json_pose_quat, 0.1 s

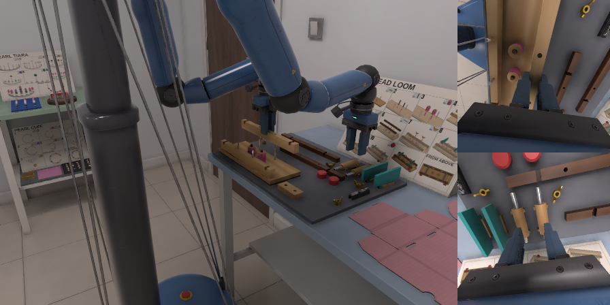R 584 -149 89, 0 0 -100, 1 100 0, 37. L 399 71 124, 0 1 -100, 100 0 0, 17. Base. Camera -270 -829 515, 46 80 -39, 86 -51 -2
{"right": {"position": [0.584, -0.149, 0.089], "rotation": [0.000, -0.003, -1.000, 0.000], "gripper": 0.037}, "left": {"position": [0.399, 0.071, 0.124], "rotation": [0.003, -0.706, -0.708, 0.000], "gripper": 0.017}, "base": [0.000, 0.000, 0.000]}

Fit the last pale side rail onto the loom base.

{"left": {"position": [0.399, 0.071, 0.123], "gripper": 0.000}}
